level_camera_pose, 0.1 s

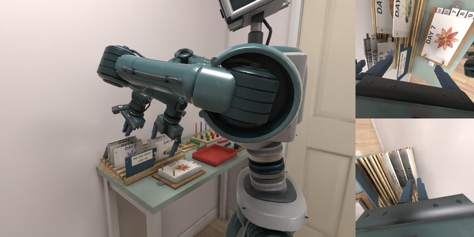R -231 269 903, -43 81 40, -60 -58 55, 13. L -66 304 824, -31 91 28, 65 42 -63, 110. Base. Camera 452, 0 23 97, 100 1 0
R442567476457581540440442555013 L483576456469591528565542437110 B500500500

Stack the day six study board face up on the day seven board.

R442569477
